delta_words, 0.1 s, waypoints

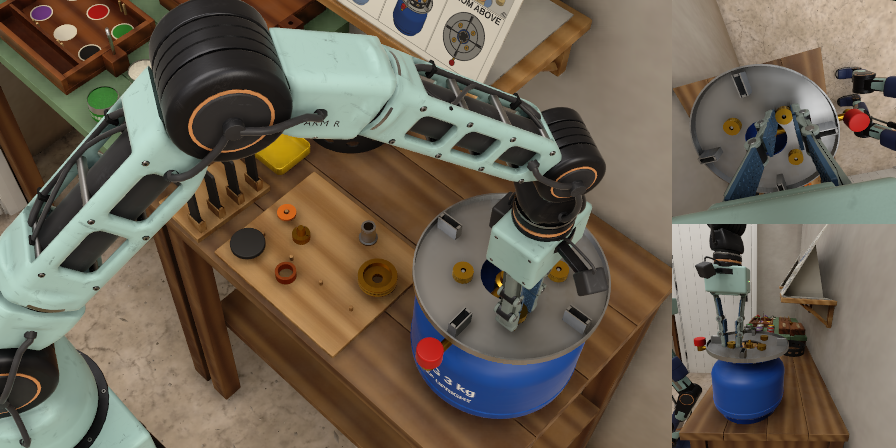R 195 971 552, 0 100 0, -69 0 -72, 24. Camera 1214, -2 82 57, 100 2 0

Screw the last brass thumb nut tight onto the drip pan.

R right 0 cw 29 close 24
